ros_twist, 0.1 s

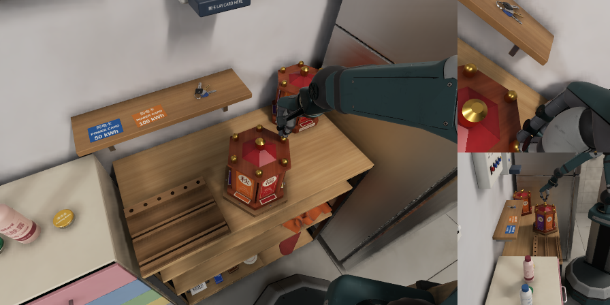R 271 -414 218, -4 8 -100, 43 -90 -9, 0, tips 16 43 124, 24 50 125, 6 49 125. Base. Camera 317 54 730, 13 -58 -80, -98 -20 -1

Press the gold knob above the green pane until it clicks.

twist: {linear: {x: 0.003, y: -0.003, z: -0.032}, angular: {x: 0.00, y: 0.00, z: 0.00}}
gripper: {position: 0.000}
thumb: {thumb_x: 0.000, thumb_y: 0.000, thumb_z: 0.000}
index: {index_x: 0.001, index_y: 0.011, index_z: 0.009}
middle: {middle_x: 0.000, middle_y: 0.000, middle_z: 0.000}
cmd_vel: {linear: {x: 0.000, y: 0.000}, angular: {z: 0.00}}
